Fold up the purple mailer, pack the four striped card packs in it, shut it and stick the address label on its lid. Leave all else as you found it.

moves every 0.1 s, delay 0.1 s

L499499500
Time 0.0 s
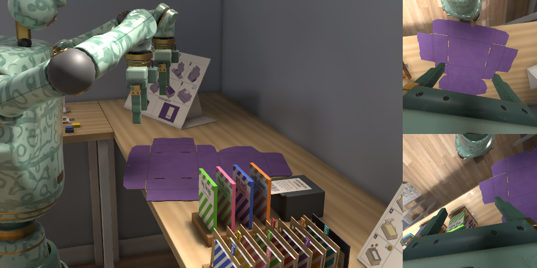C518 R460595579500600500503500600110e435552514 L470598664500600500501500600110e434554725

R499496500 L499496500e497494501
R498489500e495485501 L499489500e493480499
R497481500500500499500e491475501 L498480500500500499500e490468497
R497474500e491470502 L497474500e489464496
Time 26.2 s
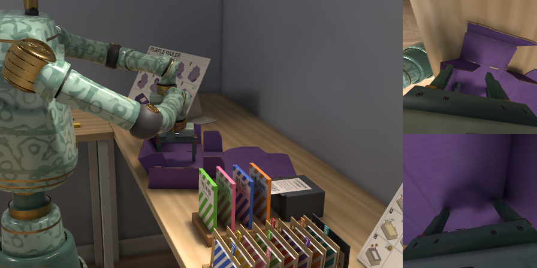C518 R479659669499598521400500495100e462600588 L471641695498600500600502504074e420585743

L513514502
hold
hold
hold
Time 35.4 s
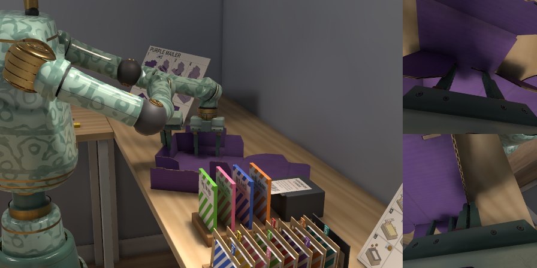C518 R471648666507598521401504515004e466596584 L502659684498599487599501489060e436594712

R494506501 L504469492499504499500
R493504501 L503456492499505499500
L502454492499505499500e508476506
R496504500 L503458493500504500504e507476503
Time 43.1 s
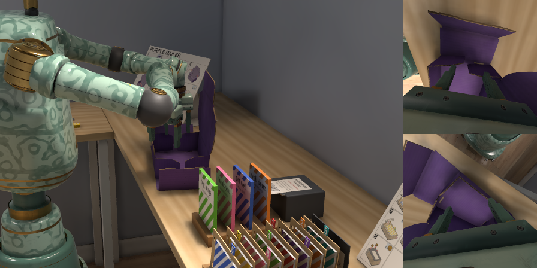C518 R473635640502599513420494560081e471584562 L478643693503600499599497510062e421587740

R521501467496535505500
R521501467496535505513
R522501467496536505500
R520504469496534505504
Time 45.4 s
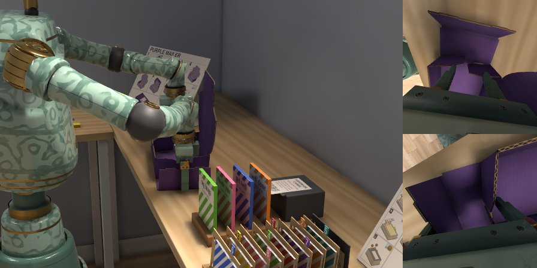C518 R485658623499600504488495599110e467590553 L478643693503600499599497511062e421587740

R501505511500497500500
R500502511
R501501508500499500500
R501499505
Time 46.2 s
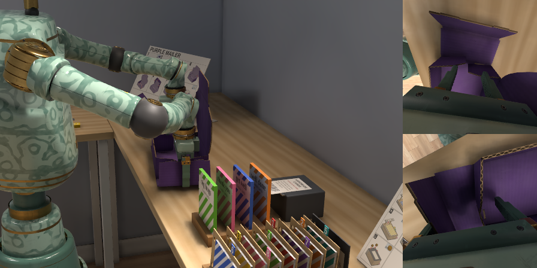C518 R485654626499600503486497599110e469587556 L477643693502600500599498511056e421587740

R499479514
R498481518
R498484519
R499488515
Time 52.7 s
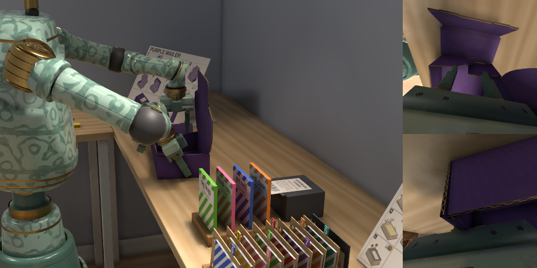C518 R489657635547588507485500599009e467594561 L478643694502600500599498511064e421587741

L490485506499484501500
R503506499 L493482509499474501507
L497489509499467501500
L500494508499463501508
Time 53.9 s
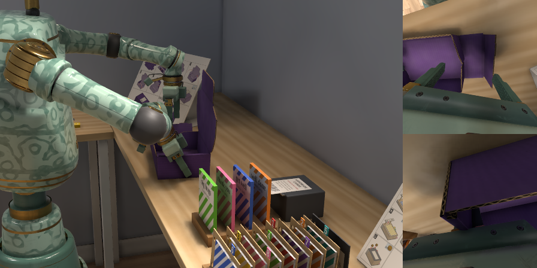C518 R489657635547588507485500599009e467594561 L474637704501600497501503600110e416576749

L501534503499487500500
L501541499500496500500
L502538494
L502528492
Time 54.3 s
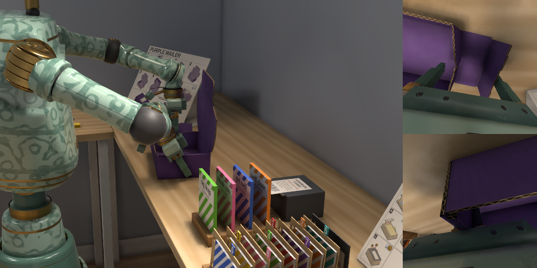C518 R489657635547588507485500599009e467594561 L474652705501600496485504599110e416584747

L501515495
hold
hold
hold
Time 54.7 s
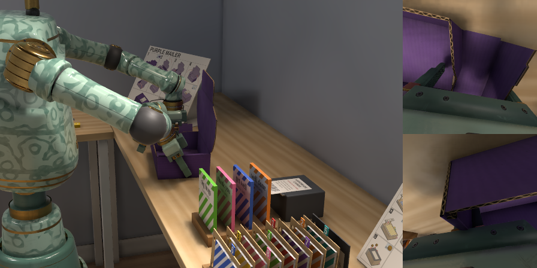C518 R489657635547588507485500599009e467594561 L474657703501600496485504599110e416586746

L500504499500499500500
L500508498500498500500
L500507496
L501503493
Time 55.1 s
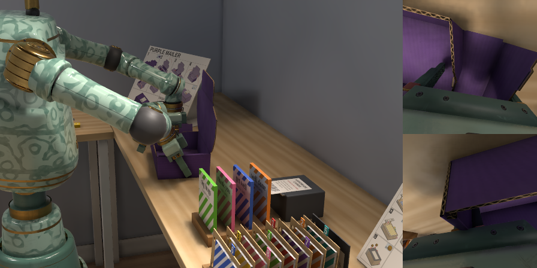C518 R489657635547588507485500599009e467594561 L474659702501600496484504599110e416588745

hold
L501499495
L501492495
L501484494
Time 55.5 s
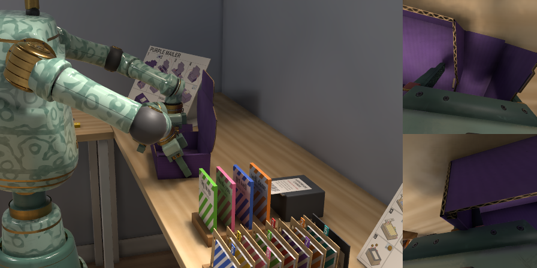C518 R489657635547588507485500599009e467594561 L474658702501600498484503599110e417587745

L501480491
L502478489
L502479486
L502481484
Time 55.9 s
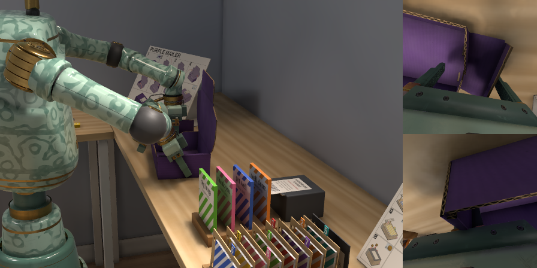C518 R489657635547588507485500599009e467594561 L475649699501600498483503599110e419582745

L502484483
L502488485
L501496496495500500500
L499504509492500499500
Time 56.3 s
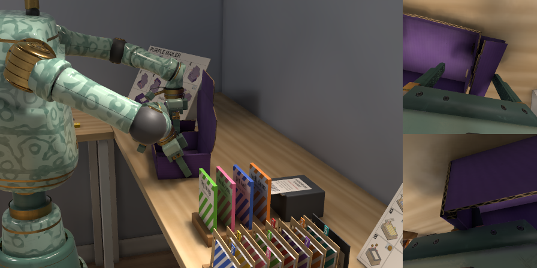C518 R489657635547588507485500599009e467594561 L475644695501600496484504599110e421580744

L497509517487500498500
L497509519483500498500
L498509517480500497500
L500510513480500496500
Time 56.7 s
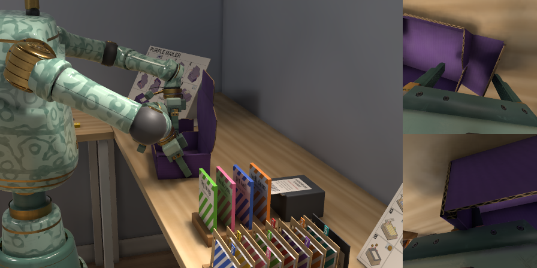C518 R489657635547588507485500599009e467594561 L474648702505596472484528595110e409585752

L501510507483500497500
L501507502487500498500
L501500494491500498500
L502493487494500499500
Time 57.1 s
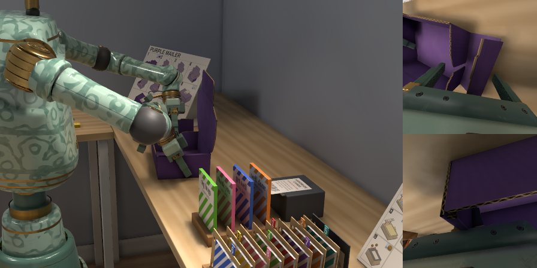C518 R489657635547588507485500599009e467594561 L474651703509588453486548587110e403589753

L503485482496500500500
L504480479497500500500
L504480475497500500500
L504482473497500500495
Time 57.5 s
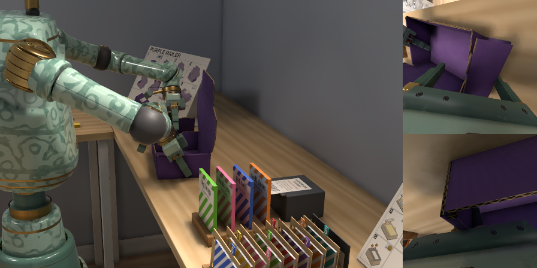C518 R489657635547588507485500599009e467594561 L475643694509586449486552584110e405588753

L505485475
L504489479498500500500
L503494487
hold
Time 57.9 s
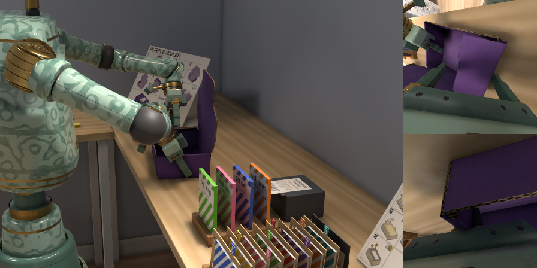C518 R489657635547588508485499599009e467594561 L477638686509584447486554583105e409587751

hold
hold
hold
hold
L500503504502500500475
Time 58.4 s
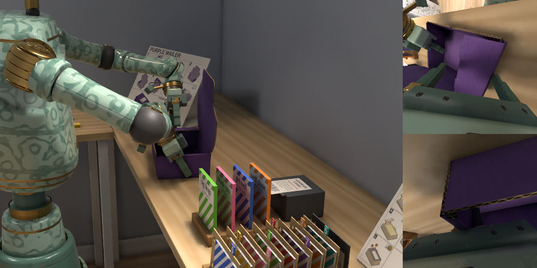C518 R489657635547588507485500599009e467594561 L477638686509584447486554583105e409587750

L500507508504500500460
L501510509510498498465
L502511505516497496485
L504513503523496494500
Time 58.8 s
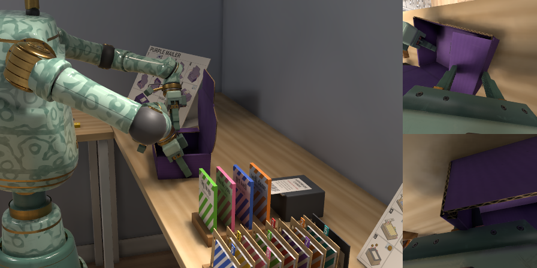C518 R489657635547588507486500599009e467594561 L477642690513591461485541590052e410586751

L505513501527496492494
L504513502528497491500
L505514503526497489482
L507515507517498485500
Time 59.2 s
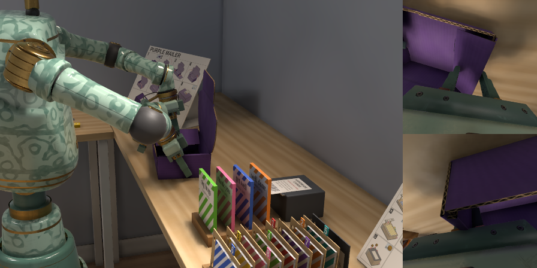C518 R489657634547588506486501599009e467594561 L478647692526596501483503598029e417584745

L508518506507499481490
L507522509503500483486
L504525508502500488487
L503521506
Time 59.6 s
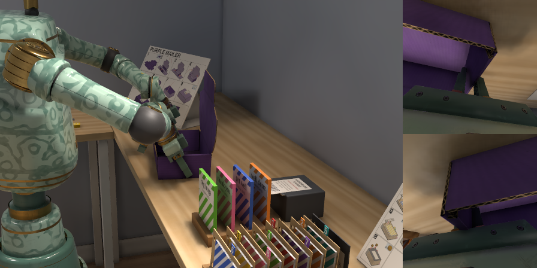C518 R489657635547588506486500599009e467594561 L481652695549587508483500599011e412590747

L502516504
L502509503500499500500
hold
hold
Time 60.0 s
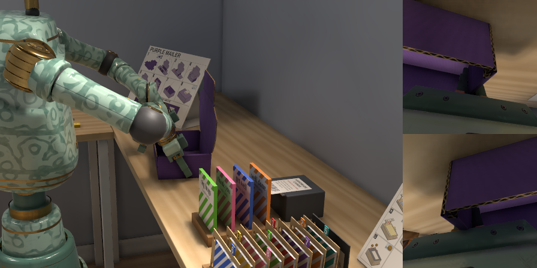C518 R489657635547588506486500599009e467594561 L481655695550586509483500599010e411592747

hold
hold
hold
hold
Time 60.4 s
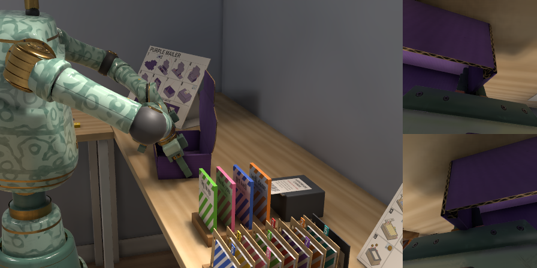C518 R489657635547588506486500599009e467594561 L481655695550586509483500599009e411592747

L500506502
L500507502
L500511502
L500514502
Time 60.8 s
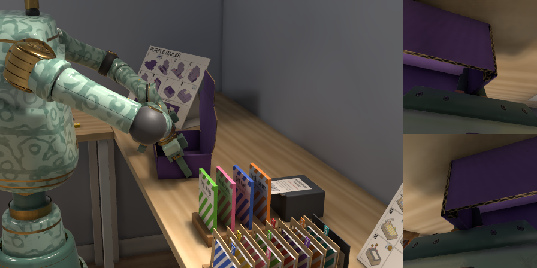C518 R489657635547588506486500599009e467594561 L481656695551586509483500599010e411593747

L500516502
L500518502
L500518503
hold
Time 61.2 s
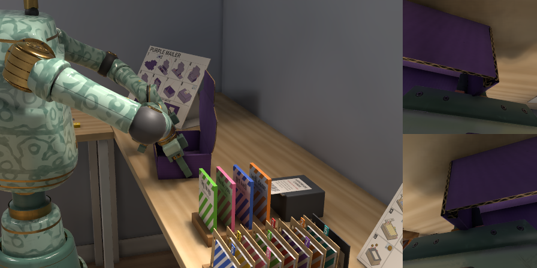C518 R489657635547588506486500599009e467594562 L481657695549587509483500598010e411593746

hold
hold
hold
R502503501 L501507501
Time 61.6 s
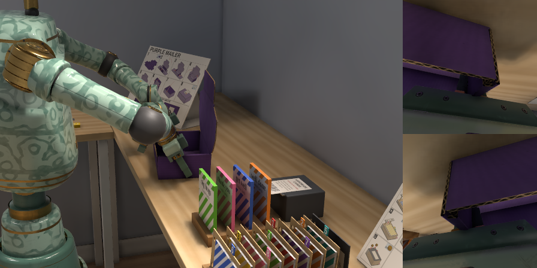C518 R489657635547588506486500599009e467594562 L481657695548587509483500599010e411593746

R505501502 L503500501
R514500504501500497500 L512499503
R523500506 L524499505500501497500
R531501509501501499500 L533500508
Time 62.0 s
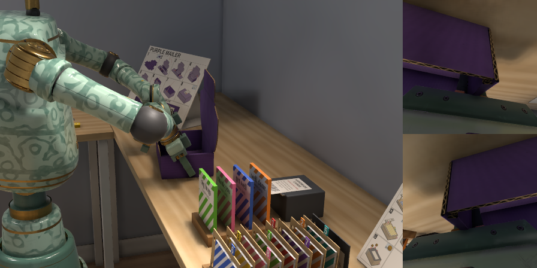C518 R495657636549587507486500599009e467594563 L486657696549587508483500599010e413593745

R536502510e504495514 L538500509
R532502509501501499500 L535500509501500499500
R525502507501501499517 L527500506501500499516
R514501504 L515500504500500498500
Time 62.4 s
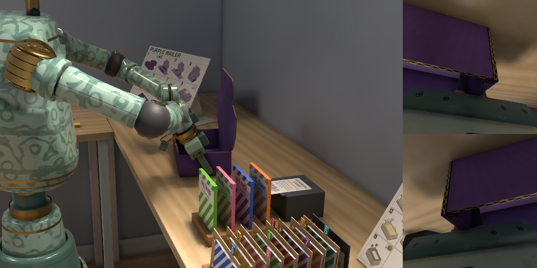C518 R508657640548587506487500599009e469592568 L499657700548587508485499599021e419592741

R505501502
L501501501
hold
hold
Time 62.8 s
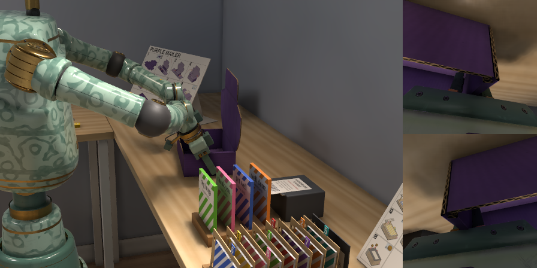C518 R509657640548587506487500599026e469592569 L501656700550586508485500599026e419592740

R500500500500500499503 L499500500501499500503e501496500
R498491499 L497491500500500501500
R496477499500500500504 L495478499500501501504
R493463499500500501500 L493466500500501501500
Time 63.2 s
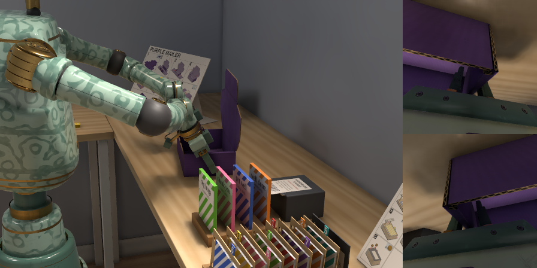C518 R508652640548587506487500599033e469590567 L500652700549587507485500599033e419589742

R491456498499499502500 L492458501500502502505
R492456495497493504500 L493456504499507503500
R493460490494486506500 L495458508498513503505
R494464485491478508500 L498462513497522504500
